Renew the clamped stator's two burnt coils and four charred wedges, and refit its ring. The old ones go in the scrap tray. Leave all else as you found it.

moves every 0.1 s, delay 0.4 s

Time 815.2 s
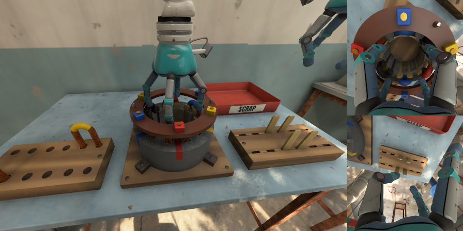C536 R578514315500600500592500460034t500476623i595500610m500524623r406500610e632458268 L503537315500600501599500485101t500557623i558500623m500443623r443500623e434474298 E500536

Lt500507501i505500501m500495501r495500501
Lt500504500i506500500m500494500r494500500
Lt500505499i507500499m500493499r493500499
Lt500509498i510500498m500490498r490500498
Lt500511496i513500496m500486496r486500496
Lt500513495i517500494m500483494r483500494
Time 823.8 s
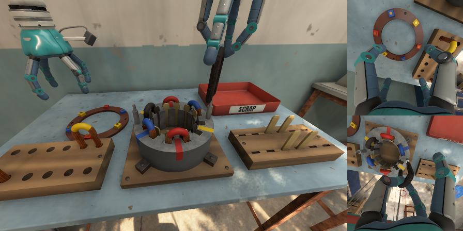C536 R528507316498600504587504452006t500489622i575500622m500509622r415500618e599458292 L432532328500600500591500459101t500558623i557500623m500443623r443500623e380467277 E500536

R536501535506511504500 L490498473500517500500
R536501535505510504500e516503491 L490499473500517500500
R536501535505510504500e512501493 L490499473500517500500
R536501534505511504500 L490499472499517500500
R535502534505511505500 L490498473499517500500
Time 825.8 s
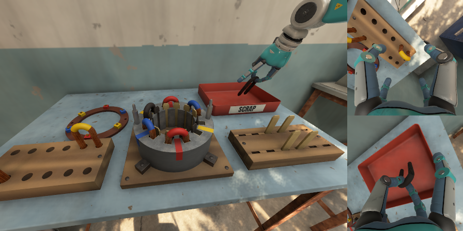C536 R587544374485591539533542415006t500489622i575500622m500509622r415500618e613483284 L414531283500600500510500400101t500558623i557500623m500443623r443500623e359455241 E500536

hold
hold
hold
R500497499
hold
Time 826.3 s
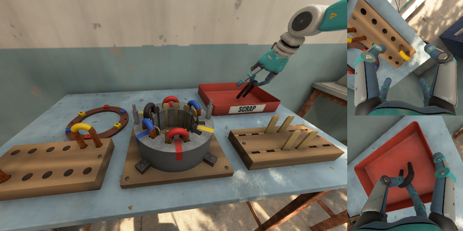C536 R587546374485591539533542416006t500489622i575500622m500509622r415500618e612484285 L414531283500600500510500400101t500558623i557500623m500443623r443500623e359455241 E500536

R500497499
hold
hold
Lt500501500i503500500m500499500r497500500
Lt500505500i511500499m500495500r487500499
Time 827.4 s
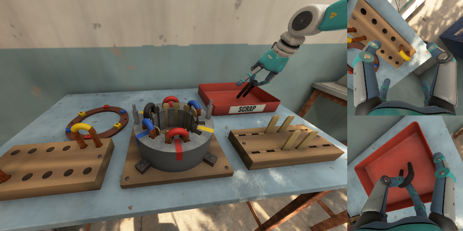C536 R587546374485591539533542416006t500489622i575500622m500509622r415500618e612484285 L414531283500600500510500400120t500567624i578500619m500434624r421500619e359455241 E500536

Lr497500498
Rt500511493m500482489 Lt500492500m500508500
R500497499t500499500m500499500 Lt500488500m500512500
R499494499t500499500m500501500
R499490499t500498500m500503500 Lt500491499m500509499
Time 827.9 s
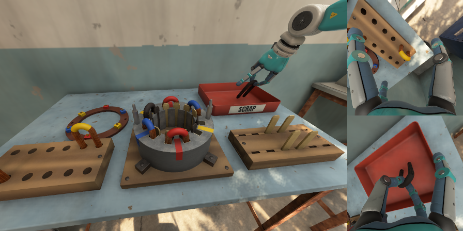C536 R587546374485591539533542416006t500489622i575500622m500509622r415500618e612484285 L414531283500600500510500400126t500573624i595500609m500428624r404500609e359455241 E500536

R495484496500499500500t500497499m500503499 Lt500494499m500510499
R487479492499498499500t500492500i506500497m500509500r497500498 Lt500495500m500510500
R477475487498496497500t500491500i513500493m500512500r494500496 Lt500495500m500511500
R468474482497493495500t500493501i514500492 Lt500493500m500512500
R461476478496491495500t500496501i513500491r496500497 Lt500492500m500511500
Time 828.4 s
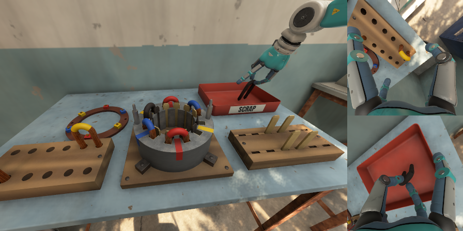C536 R586542374485591539534542416012t500486622i575500622m500512623r415500618e613482284 L414531283500600500510500400101t500558623i596500608m500443623r404500608e359455241 E500536

R457480476496491495500i510500493r497500497 Lt500492500m500512500
R454484475496490494500i507500495r497500497 Lt500493500m500512500
R453488474496490494500t500499500i505500496r497500497 Lt500493500m500512500
R452492473495490495500r496500497 Lt500492500m500512500
R452496474495490495500 Lt500488500m500513500
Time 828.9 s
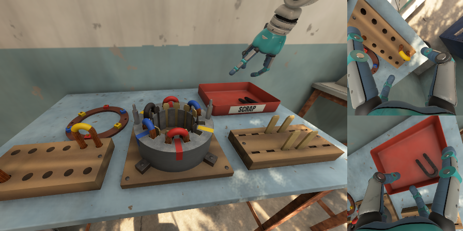C536 R568530364487594532547534419033t500477623i591500612m500523623r410500614e612474286 L414531283500600500510500400076t500548623i596500608m500459623r404500608e359455242 E500536

R452498474495489495500i502500498r495500496 Lt500488500m500511500
R452499473495489496500 Lt500488500m500506500
R452498473495489496500r497500497 Lt500487500m500504500
R452498473495489496500r497500497 Lt500496498m500508497
R452498474495489496500r497500497 Lt500484493i497500503m500525487r502500502
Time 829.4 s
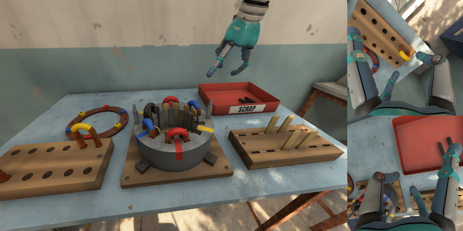C536 R541527350492597522566521428034t500476623i594500610m500524623r408500612e600470292 L414531283500600500510500400044t500534623i596500608m500476624r404500608e359455242 E500536

R451498473495489497500r498500498 Lt500497499i501500500m500502499r501500500
R452499473495489497500 Lt500487496i497500502m500514493r501500501
R452499474495489497500 Lt500505504i501500499m500487506r499500499
R454501475495490497500r498500498 Lt500503503i502500498r497500497
R458505476495491497500r498500498 Li503500497r498500498
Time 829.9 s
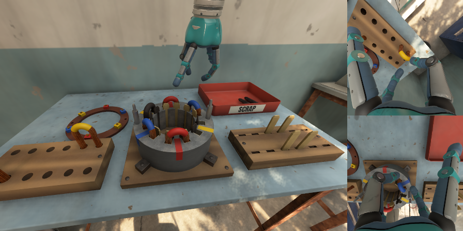C536 R515527336496599511581510442034t500476623i595500610m500524623r407500611e581470297 L414531283500600500510500400010t500517619i596500609m500493617r405500610e359455241 E500536

R467511480496493498500r496500496 Li503500497r498500498
R477515487498495499500 Li503500497r497500497
R486516492499496500500 Lr497500497
R494514496
R499509499
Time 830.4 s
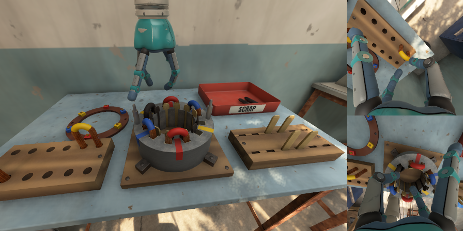C536 R492530323500600501590500456034t500476623i595500610m500524623r409500613e558471296 L414531283500600500510500400025t500520623i594500611m500481623r406500610e360455242 E500536

hold
hold
hold
R501505499t500505500i501500499m500496500
R501510499
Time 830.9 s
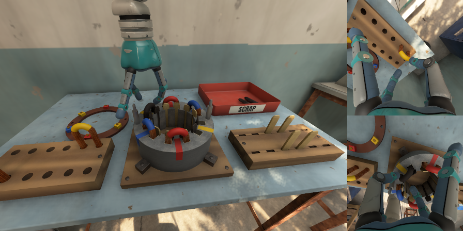C536 R488537321500600500591500460034t500476623i595500610m500524623r408500612e554475295 L414531283500600500510500400026t500520623i594500611m500481623r406500610e359455242 E500536

R501511499t500505500
R500508500t500505500m500496500
R500504500t500505500i502500498m500496500
R500501499t500505500m500496500
Rt500505500m500496500
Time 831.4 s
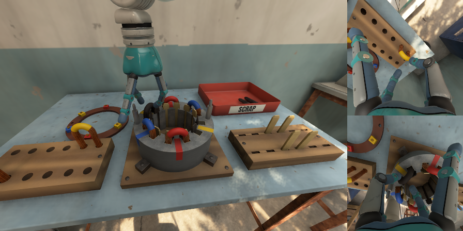C536 R488540321500600500591500459026t500481623i594500610m500520623r408500612e554477295 L414531283500600500510500400026t500520623i594500611m500480623r406500610e359455241 E500536

Rt500505500m500496500
Rt500505500m500496500
Rt500505500m500496500
Rt500502500
Rt500508495i501500499m500487493r497500497
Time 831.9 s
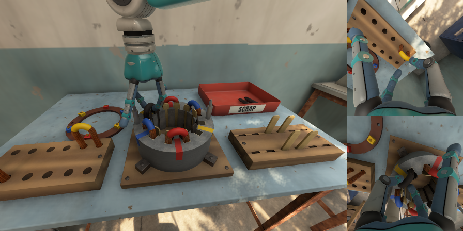C536 R488542321500600500591500459014t500488623i594500611m500515623r408500612e554478294 L414531283500600500510500400026t500520623i594500611m500480623r406500610e359455241 E500536

Rt500516488i499500501m500475483r499500499
Rt500523482i496500503m500468474r502500502
Rt500522484i495500504m500469476r504500503
Ri494500504r504500503
Ri495500504r504500503
Ri495500504r504500503
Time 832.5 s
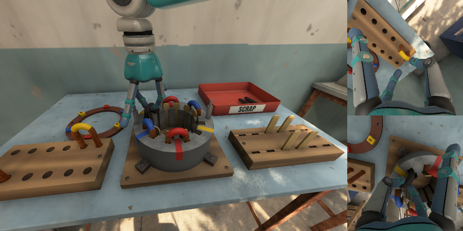C536 R488542321500600500591500459007t500492622i592500612m500512622r409500613e554478294 L414531283500600500510500400026t500520623i594500611m500480623r406500610e359455241 E500536

Ri495500503r503500502
Ri498500501
Ri499500501
R500495500i497500501
R500486500
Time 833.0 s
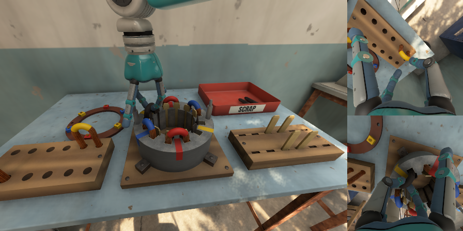C536 R488542321500600500591500459007t500492622i585500618m500512622r415500617e554478294 L414531283500600500510500400026t500520623i594500611m500480623r406500610e359455241 E500536

R500474499i498500501
R500463499i497500502
R501455499i496500502
R501458499t500521485i497500501m500469476
R500466499
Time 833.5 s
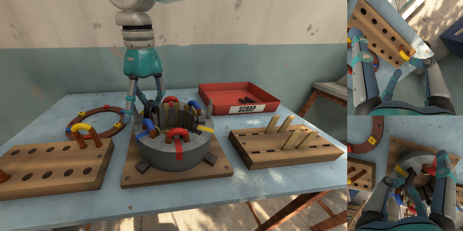C536 R488537321500600500591500459007t500492622i580500620m500512622r418500619e554475295 L414531283500600500510500400026t500520623i594500611m500480623r406500610e359455241 E500536

R500478499i499500500
hold
R500497499
hold
hold
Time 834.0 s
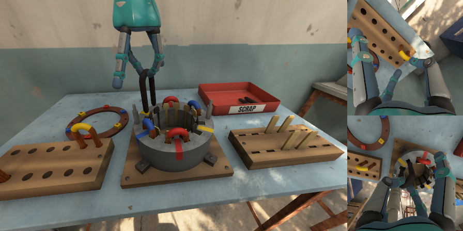C536 R488518321500600500591500460007t500492622i577500621m500512622r418500619e555465295 L414531283500600500510500400026t500520623i594500611m500480623r406500610e359455241 E500536

R500492499
R501486500
R505480503500501500500
R511477506501503501500
R522480513503505501500
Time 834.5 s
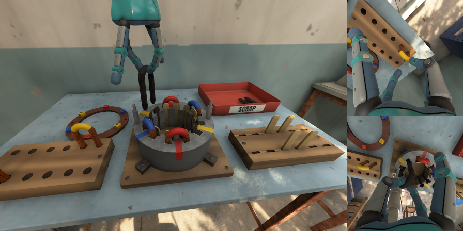C536 R488517321500600500592500460007t500492622i577500621m500512622r418500619e555464295 L414531283500600500510500400026t500520623i594500611m500480623r406500610e359455241 E500536

R531486518504507502500
R538493523505510502500
R542498526505511503500
R544501526505511503500
R545501526505511503500
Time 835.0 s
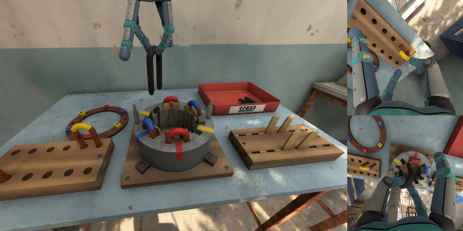C536 R497508327498600504588503453007t500492622i577500621m500512622r418500619e564459296 L414531283500600500510500400026t500520623i594500611m500480623r406500610e359455242 E500536

R544501526505511504500
R544501526505510504500
R544501527505510504500
R544501527505511504500
R544501527505511504500
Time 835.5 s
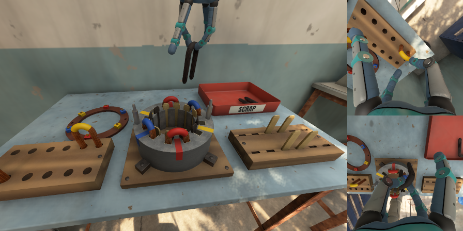C536 R521509342494599514576513437007t500492622i577500621m500512622r417500619e584460296 L414531283500600500510500400026t500520623i594500611m500480623r406500610e359455241 E500536

R544502526505510505500
R543503526505510505500
R542505525505510505500
R536512522505510505500
R531522518504509505500
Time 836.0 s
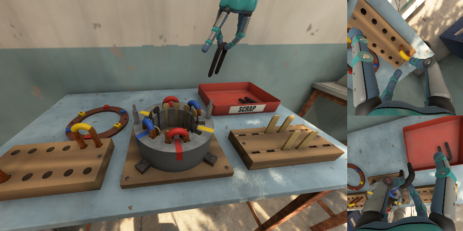C536 R545511357490596524561525425007t500492622i577500621m500512622r417500619e600463292 L414531283500600500510500401026t500520623i594500611m500480623r406500610e359455241 E500536

R525533514503508504500
R520540511503507504500
R515544508503506504500
R513542507503506504500
R510536505502505503500
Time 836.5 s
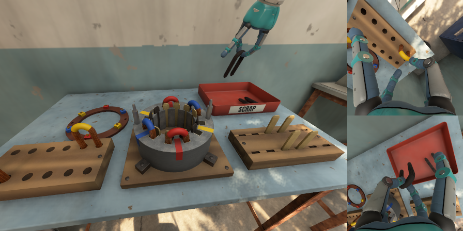C536 R564521369487593534544536418006t500492622i577500621m500512622r417500619e608470289 L414531283500600500510500400026t500520623i594500611m500480623r406500610e359455241 E500536

R508528504502503502500
R504518501
R501509499
hold
R500499499
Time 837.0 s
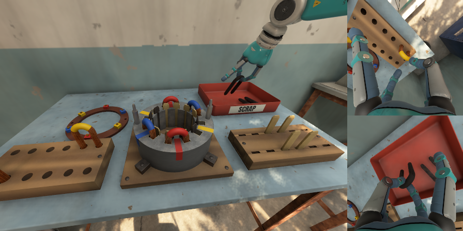C536 R571543373485591539533542415006t500492622i577500621m500512622r417500619e608483287 L414531283500600500510500400026t500520623i594500611m500480623r406500610e359455241 E500536

hold
hold
Rt500516490i499500501m500475483
R500496499t500506497i499500500m500491495r499500500
R500493499t500499500i500500499m500501500
R499488498t500498499i501500500m500502500
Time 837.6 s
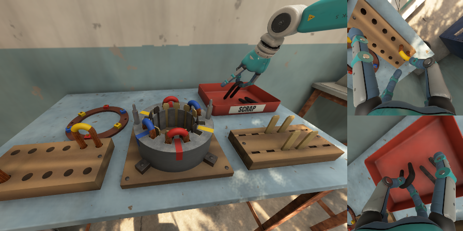C536 R571546373485591539533542416006t500492622i577500621m500512622r417500619e607484287 L414531283500600500510500400026t500520623i594500611m500480623r406500610e359455241 E500536

R495481493499499499500t500498499i501500500m500503500
R490475486498497498500t500496500m500504500r501500501
R483473478497495496500t500492501i509500495r494500496
R478473472497493495500t500493501i512500493m500504501r491500494
R473476467496491495500t500494500i513500492r494500495
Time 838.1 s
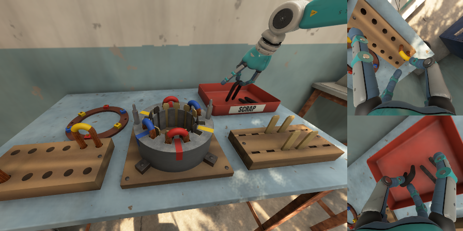C536 R570542372485591539534541416011t500490622i577500621m500514622r417500619e609482287 L414531283500600500510500400026t500520623i594500611m500480623r406500610e359455241 E500536

R471480463495490494500t500497500i511500492r495500496
R469486461494489494500i509500493m500501500
R469491461494489494500m500501500r495500496
R468496461494489495500
R467498460494489495500
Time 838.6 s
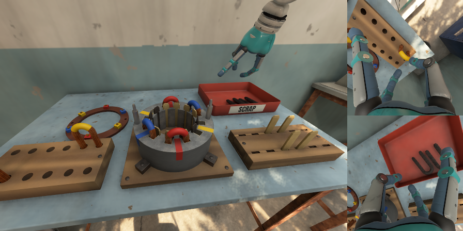C536 R557529356488595530549532419024t500481623i590500614m500519623r412500615e611473287 L414531283500600500510500400026t500520623i594500611m500480623r406500610e359455242 E500536

R467498459494489495500i501500499
R467498460494489495500r497500497
R467499459494489496500r497500497
R468499459493488496500
R468499460493488496500
